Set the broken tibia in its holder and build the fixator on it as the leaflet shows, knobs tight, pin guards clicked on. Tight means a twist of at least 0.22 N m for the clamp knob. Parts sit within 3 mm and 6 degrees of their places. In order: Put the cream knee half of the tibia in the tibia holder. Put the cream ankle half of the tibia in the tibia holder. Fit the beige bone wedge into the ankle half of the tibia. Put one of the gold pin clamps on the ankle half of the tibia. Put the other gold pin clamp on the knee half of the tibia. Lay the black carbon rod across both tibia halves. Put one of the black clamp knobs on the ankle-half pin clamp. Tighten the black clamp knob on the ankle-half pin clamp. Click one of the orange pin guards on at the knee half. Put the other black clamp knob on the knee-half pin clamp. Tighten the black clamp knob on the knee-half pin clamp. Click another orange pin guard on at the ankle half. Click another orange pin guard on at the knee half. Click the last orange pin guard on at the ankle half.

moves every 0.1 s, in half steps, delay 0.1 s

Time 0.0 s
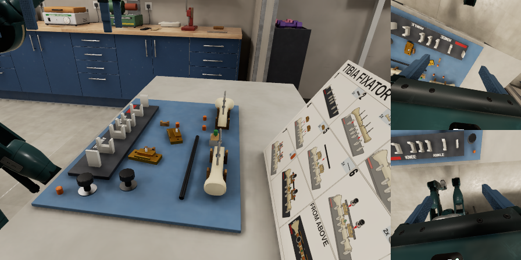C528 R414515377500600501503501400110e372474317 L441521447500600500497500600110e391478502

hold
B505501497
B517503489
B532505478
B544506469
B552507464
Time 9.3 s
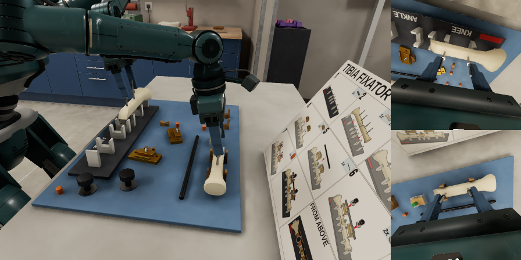C528 R517572371521598498486501401064e435509348 L453565431520598497513500599064e441483503

L500520500
L500512500
L500506500
hold
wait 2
R500496500 L500502500500500500515
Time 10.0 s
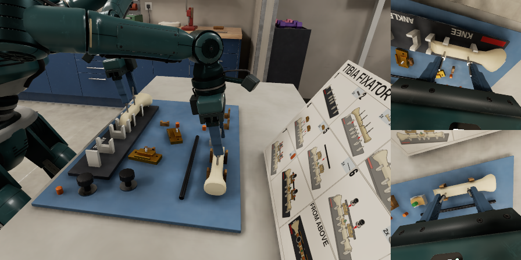C528 R517572371521598498486501401064e435509348 L452569431520598497513500599064e443486501

R498482500e501484504
R492464503 L500498500
R473448510 L496484501
R446440518 L494468501e487480506
R419450527 L505454505e482476513
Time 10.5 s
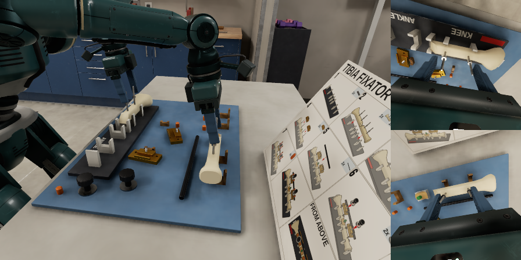C528 R513564373521598498486501401064e433503346 L452567431520598497513500599079e442485502

R400468534 L524448511500498498500
R388480538 L559470520500494498500
R382484541 L593500528502490498460
R381488543e458452474 L610518525501488496460
R381488543e459452483 L615524516501486494460
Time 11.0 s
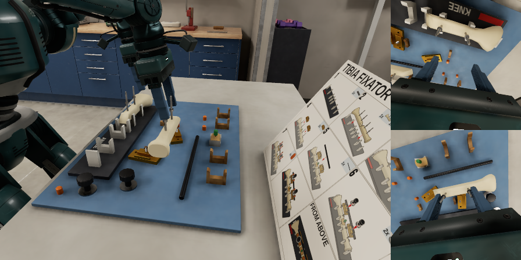C528 R484556383522598498486501401064e421488333 L467560435522598499508500600069e440484507

R380488541e462458489 L614526492499486494462
R382490541e467462494 L610524463499488494500
R396496535e476470501 L600522436501488496500
R411502530e483476506 L590522419501490496500
R440512520 L578522408499492494500
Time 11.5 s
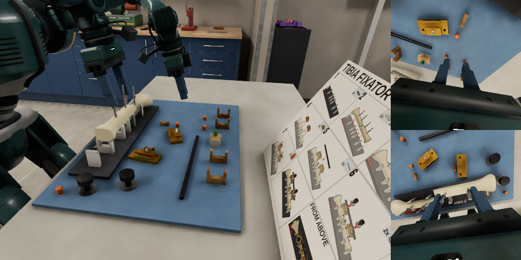C528 R453554393521598498486501401064e412476331 L497567427525597502496499600027e448493493

R467518513 L571520403497492494500
R487514506 L561520413499492494500
L548524427499494494500
L533522449499496496500
L518522471
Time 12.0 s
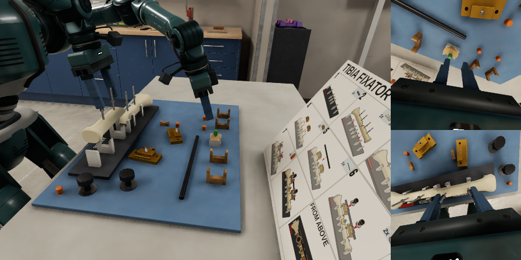C528 R447557395521598498486501401064e411475332 L513573406528596504489499599027e451506463

L506514487
hold
hold
hold
R500512500 L506512499
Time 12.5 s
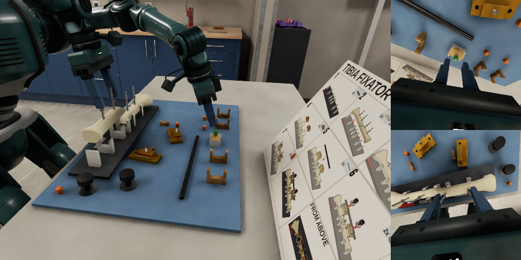C528 R447557395521598498486501401064e411475332 L515575403529596504488499599027e450511457

R500524500 L510524501500500498500
R500530500 L510534503
R498532500 L510536503
R498532500 L510530501
R500528500 L506522499500500500473
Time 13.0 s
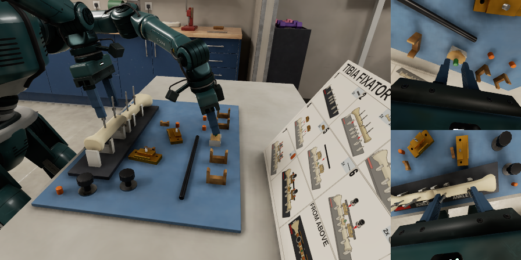C528 R447564395521598498486501401064e414477333 L517582404529596504488500599027e450515456

R500522500 L504512499
R500514500e505500507
R500506500 L500500500
hold
hold
